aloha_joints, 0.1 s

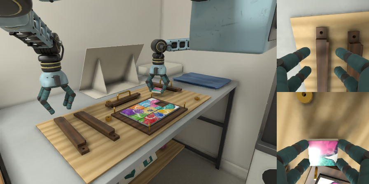R joints 44 45 -67 106 -123 87 34, 423 -177 51, 0 0 -100, -93 -36 0, 44, tips 19 -30 131, 19 31 131, -19 31 131, -19 -30 131. L joints 82 52 -103 86 -94 70 -60, 509 300 84, 0 0 -100, -8 -100 0, 40, tips 19 28 131, 19 -28 131, -19 -28 131, -19 28 131. Torso joints 759. Base. Camera -76 490 332, 65 -68 -34, -72 -69 -1
[1.423, 0.916, -1.804, 1.497, -1.646, 1.216, -1.048, 0.36, 0.019, 0.028, 0.131, 0.019, -0.028, 0.131, -0.019, -0.028, 0.131, -0.019, 0.028, 0.131, 0.767, 0.782, -1.164, 1.842, -2.149, 1.523, 0.588, 0.40, 0.019, -0.030, 0.131, 0.019, 0.031, 0.131, -0.019, 0.031, 0.131, -0.019, -0.030, 0.131, 0.759, 0.000, 0.000, 0.000]

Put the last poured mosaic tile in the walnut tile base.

[1.423, 0.917, -1.804, 1.498, -1.646, 1.215, -1.049, 0.35, 0.019, 0.029, 0.131, 0.019, -0.028, 0.131, -0.019, -0.029, 0.132, -0.019, 0.028, 0.132, 0.815, 0.794, -1.200, 1.986, -2.117, 1.588, 0.394, 0.26, 0.019, -0.018, 0.128, 0.019, 0.010, 0.126, -0.019, 0.011, 0.126, -0.019, -0.011, 0.126, 0.759, 0.000, 0.000, 0.000]
